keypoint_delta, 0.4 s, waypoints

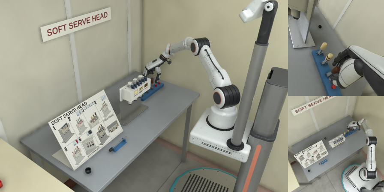R 79 1026 1857, 0 100 0, -100 0 0, 40, tips 21 36 177, 34 97 178, 9 97 178, -14 57 94, -30 55 85. Base. Camera 1128, 1 53 85, 100 -1 0

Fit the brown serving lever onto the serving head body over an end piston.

R500500500476500500524500500t500512500i500488500m500488500r500501499l500500500 B500500500
